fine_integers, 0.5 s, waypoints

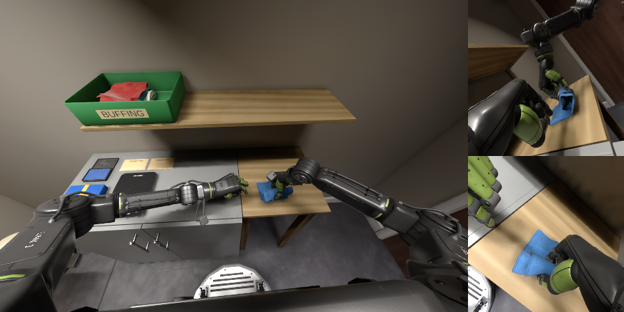R 409 -207 842, -29 7 -95, 95 13 -28, 4, tips 14 33 124, 16 59 124, 7 45 63, -10 43 56, -22 41 51. L 409 -77 875, 16 -65 -74, -16 72 -67, 0, tips 21 -44 80, 17 -48 124, 6 -43 74, -10 -40 66, -22 -38 60. Base. Camera 102 -7 1441, 66 -5 -75, -8 -100 0
40875,-20672,84230,-19013,-21386,2083,399,1433,3289,12364,1584,5871,12436,673,4505,6292,-1050,4280,5626,-2175,4135,5131,40860,-7744,87454,-3195,28321,-10909,0,2085,-4397,8023,1726,-4774,12414,598,-4345,7414,-1013,-4031,6623,-2195,-3838,6017,0,0,0

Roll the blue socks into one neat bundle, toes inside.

39818,-20712,84026,-17433,-18989,4688,0,1588,4276,12067,1679,5094,12194,670,4506,6282,-1073,4311,5598,-2128,4158,5186,40856,-7745,87453,-3194,28323,-10909,0,2133,-4464,8078,1729,-4704,12405,590,-4365,7387,-1009,-4040,6647,-2185,-3840,6009,-4,6,0
